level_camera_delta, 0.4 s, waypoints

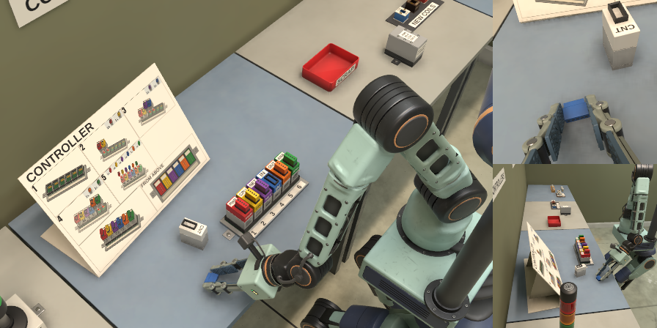R -61 1141 574, -66 70 26, 36 0 93, 31. Base. Camera 1167, 0 79 62, 100 0 0

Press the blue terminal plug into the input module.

R500501500500500500469
